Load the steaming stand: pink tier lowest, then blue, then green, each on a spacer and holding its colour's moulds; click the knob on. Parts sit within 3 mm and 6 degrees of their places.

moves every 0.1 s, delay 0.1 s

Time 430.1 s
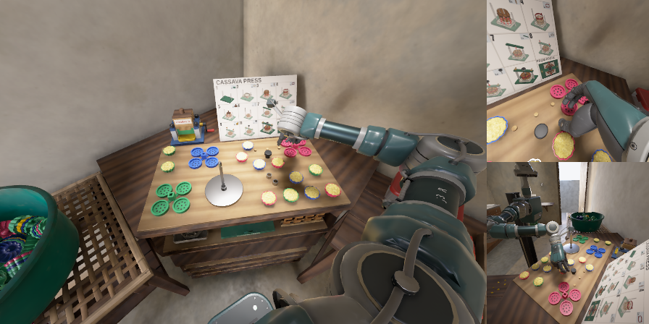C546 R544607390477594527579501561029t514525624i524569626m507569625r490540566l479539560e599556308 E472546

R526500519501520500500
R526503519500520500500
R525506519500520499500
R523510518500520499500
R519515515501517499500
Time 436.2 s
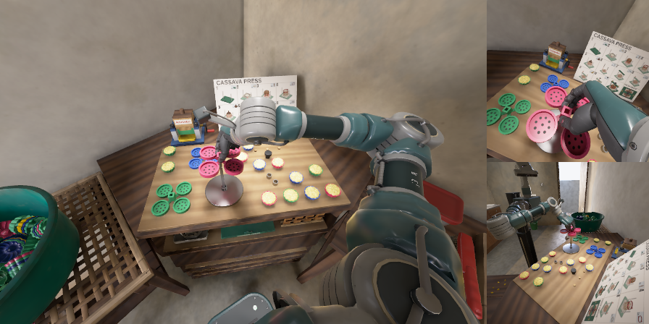C545 R482584342464593494486501599016t515530624i523561625m507562625r490542556l478541551e585553321 E472546

R497501500501500500500
R496502500502500499500
R496505499
R498506498
R499508498
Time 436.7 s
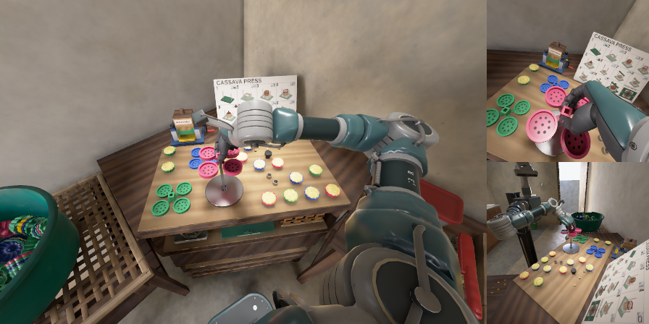C546 R481586343465594496486499599016t515530624i523561625m507562625r490542556l478541551e584554322 E472546

R500510499
R500513499
R500516498
R499521498
R499529498
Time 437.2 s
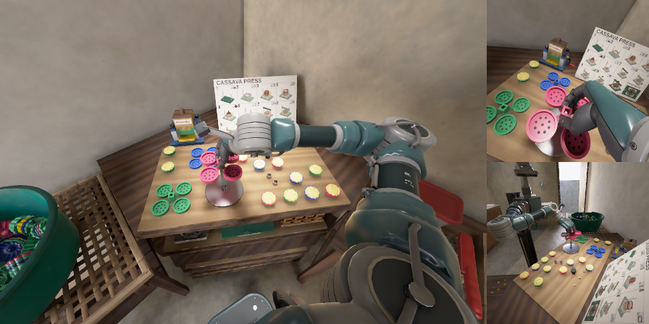C546 R481592343465593496486499599016t515530624i523561625m507562625r490542556l478541551e585556322 E472546

R500538499
R500543499
R500544498
R499540498
R499529498
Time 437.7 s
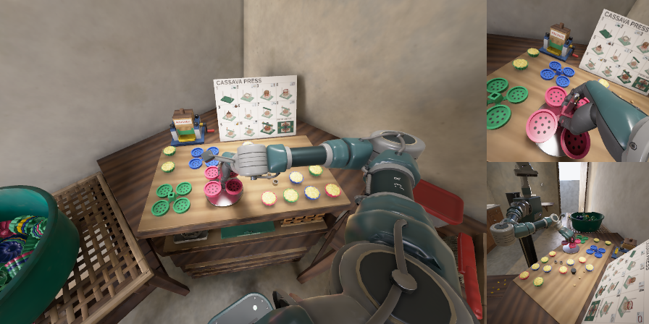C546 R481613343465593496486499599016t515530624i523561625m507562625r490542556l478541551e585563321 E472546

R500519499t502512497i499493498m499494498r500501500l500501500
R500508499t501504499i500498499m500498499l500501500
R500504499t500499500i500501500m500501500r500499500l500499500
Rt500499500i500501500m500502500r500499500l500499500
Rt500498500i500502500m500502500
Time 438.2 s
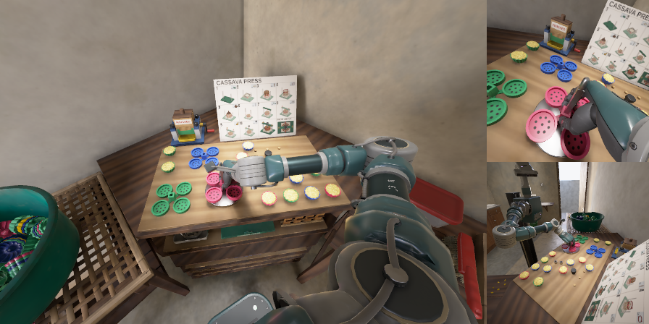C545 R481620343464593496486499599019t515529624i523563626m507563625r490542556l478541551e585567320 E472546

Rt500498500i500502500m500502500
Rt500496500i500504500m500505500
Rt500498500
Rm500505500
R500495499
R500488499e502493500
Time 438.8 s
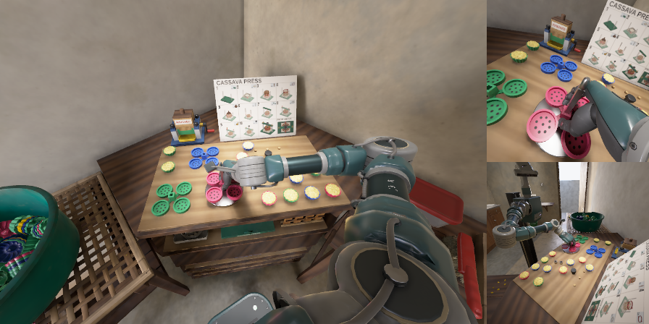C545 R481620343465593496486499599026t515525624i523567626m507567625r490541556l478541551e585567320 E472546

R505482502t500496500i500506500m500507500r500500503l500500502e507488497
R513480507t500490500i500511500m500510500r500499504l501499503
R520479517501500497500t500485500i500516500m500514500l501499506
R523478527501500491500t500486500i500514500m500512500r500499506
R520480537502500485500
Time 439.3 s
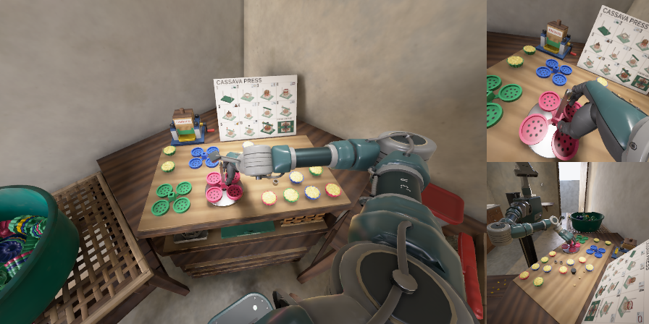C545 R486612346466594496486499599046t515517624i524577626m507578625r490541560l478540554e589561318 E472546

R514485542502500481500r500500504l500500502
R509491545502500480500l500500502
R506497546502500480500r500500502
R506505546503500479500
R506513544503500479500
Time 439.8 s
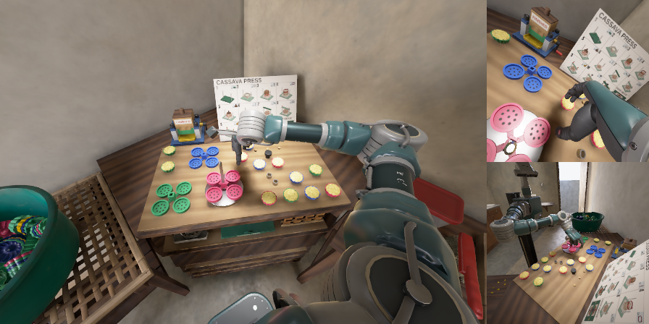C546 R494606368495600499486500599063t515508624i524586626m507586625r491540565l478540559e582558324 E472546

R505519536503500483500
R504522524502501488500
R503521512502500493500e489503505
R501514504
R500507500
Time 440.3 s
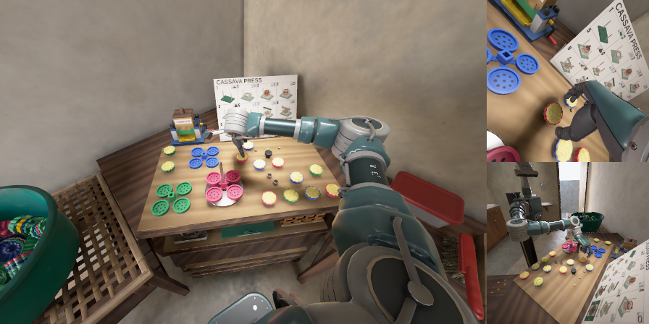C546 R498615384521598501486502599063t515508624i524586626m507586625r491540566l478540559e570559330 E472546

hold
hold
hold
R499506498
R499513498500501500500
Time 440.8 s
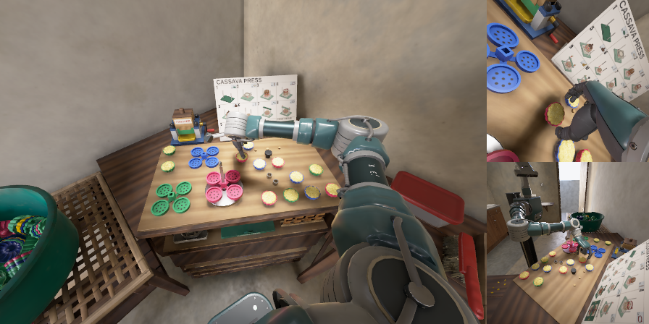C546 R498617385521598503486501599063t515508624i524586626m507586625r491540566l478540559e570559330 E472546

R499519498
R500519499t500501500i500498500m500498500
R500515499t500504500i500499500r500500499
R500509499t500501500r499500500
Ri500499500
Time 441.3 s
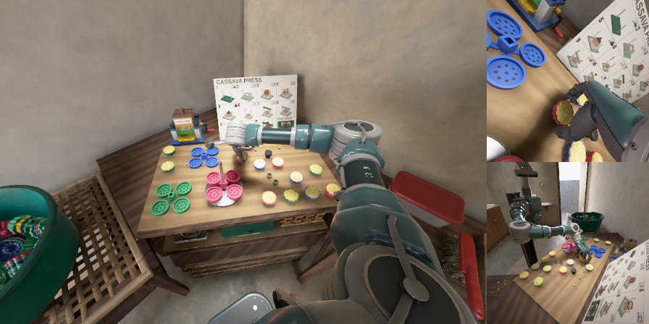C546 R498625384521598502487501599060t515510624i523585626m507584625r491540566l478540559e569562330 E472546

hold
hold
Rt500505500i500496500m500495500
hold
Ri500496500m500495500
Rt500504500i500495500m500495500
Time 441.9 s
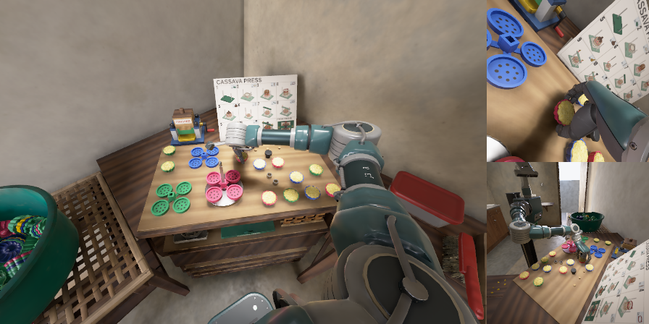C546 R498626384521598502486501599053t515513624i523581626m507580625r490540566l478540559e569563330 E472546

Rt500499500i500495500m499500500
Ri500495500m500501500
Rt500501500i500499500m500499500
Rt501508499i500498499m500496499r500500499
Rt501515499i500496499m500493499r500500497l501500498
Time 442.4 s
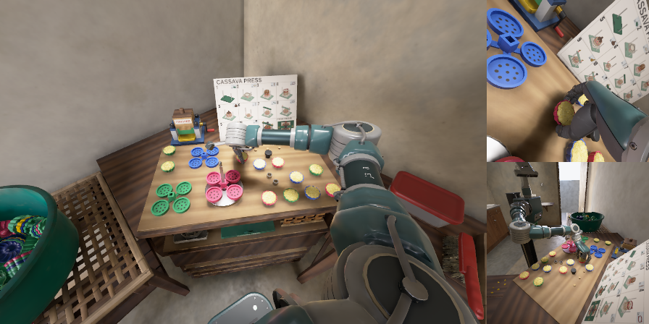C546 R498626384521598502486501599051t515512624i524577626m506579625r490540566l478540559e569563330 E472546

Rt501516498i499493499m500493499
R499495498r500500497l501500497
R497488496t500515498i499492499m500491498r500500497
R492476490l501500498
R484466481r500500497l500500498
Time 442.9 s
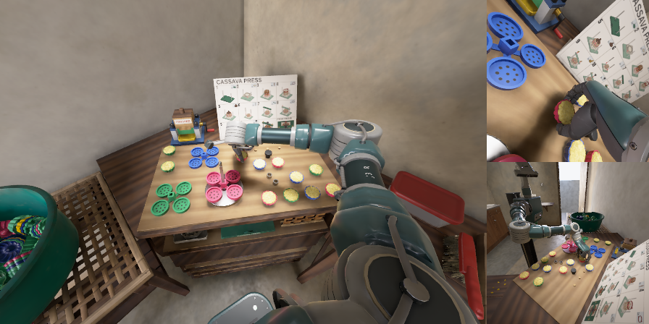C546 R497623384521598502486501599048t515515624i524577625m507578625r490540562l479540556e569562330 E472546

R475463472
R470467464t501515498r500501497l500500498
R467474459
R466481456r500501498l500501498
R466491455
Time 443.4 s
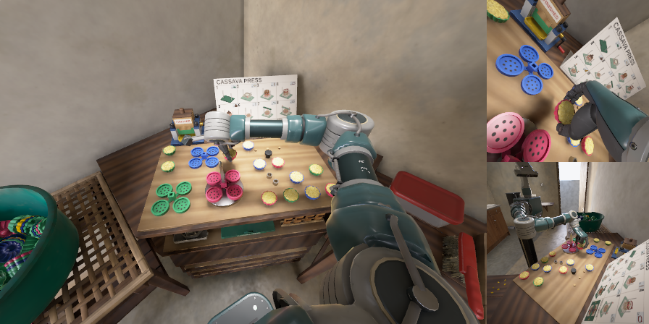C546 R484608368521598503486500599048t515515624i524577625m507578625r490540558l478540553e562557333 E472546

R467500457
R472508464r500501499l500501499
R481513474
R490514485
R497511493r500501499
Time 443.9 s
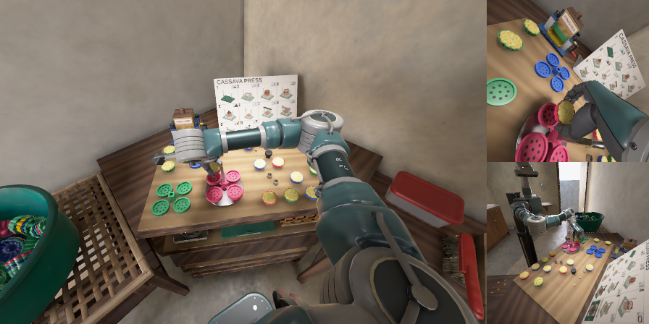C546 R472610351521598502487501599048t515515624i524577625m507578625r490541557l478542552e548559337 E472546

R499507498
hold
hold
hold
R499503499
R499507499
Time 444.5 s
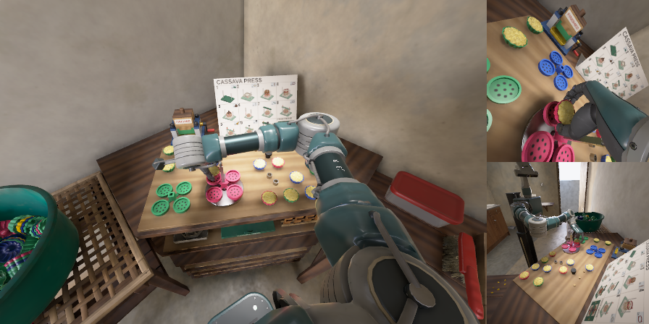C546 R471613351521598502486501599048t515515624i524577625m507578625r490542556l478542551e547561337 E472546

R499512498
R499513498t501511499i499494500m500494499r500501500
R499509499t500504500i500498500m500498500
R500504499t500499500i500501500m500501500r500499500
Rt500499500i500501500m500501500r500499500
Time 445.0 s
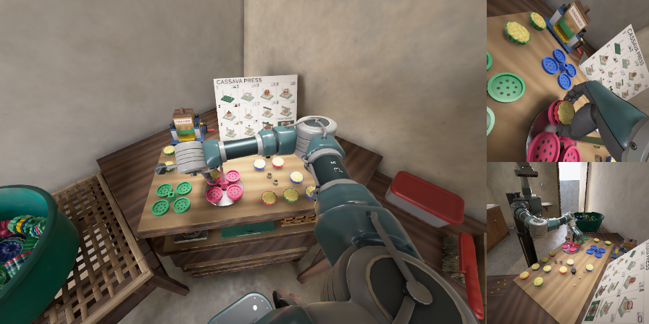C546 R471618351521598502486501599048t515514624i524577626m507578625r490543556l478542551e546563336 E472546

Rt500498500i500502500m500502500
Rt500498500i500503500m500502500
Rt500495500i500506500m500505500r500500501l500499501
Rt500496500r500498503l501499504
Rt500498500i500504500r500499506l500499503
Rl501498504
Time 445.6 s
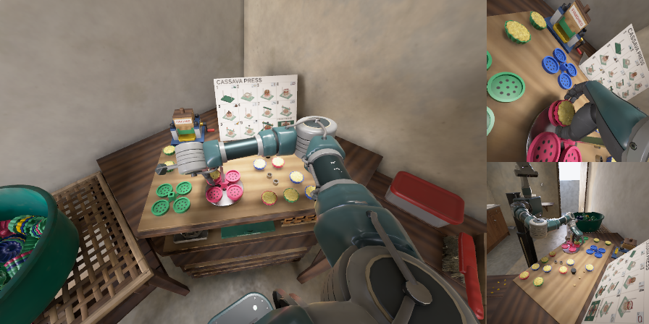C546 R471618351521598502486501599059t515509625i524583626m507584625r490541558l478541553e546563336 E472546

R499495499t500499500i500502500m500501500r500500503l501498503
R499488499r500500502l501499503
R503480503r500500502
R510474511500501501500r500500502l500500502
R520472520500503502500r500500502
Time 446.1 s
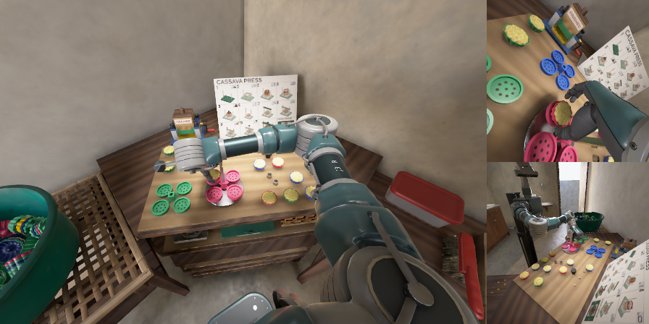C546 R471614351521598502486501599063t515508625i524586626m507585625r490540563l479539558e547561337 E472546

R531474526500505502500r500500502
R541481527500506502500l500500501
R548488524500506503500
R552495519500505503500
R554501515500505502500
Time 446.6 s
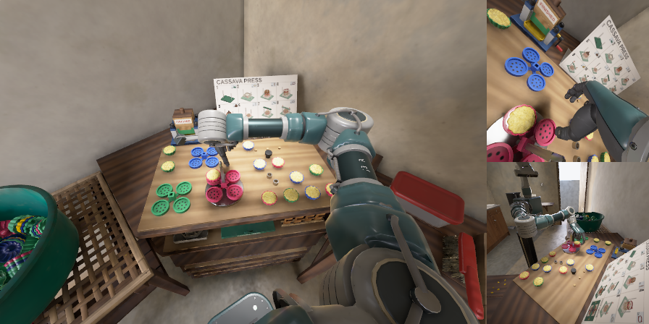C546 R487603363518598500494501600063t515508625i524586626m507585625r490540566l479539559e564556333 E472546

R554505512500506502500
R554507511500506502500
R554508511500506503500
R554510511501506503500
R553512511501506502500
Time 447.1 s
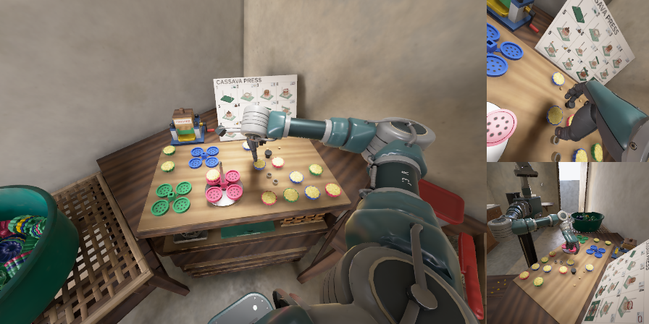C546 R514606370513599498504501600063t515508625i524586626m507585625r490540566l479539560e587556320 E472546

R550515510501505502500
R540516508500504502500
R527517505
R513515502500501500500
R505511500
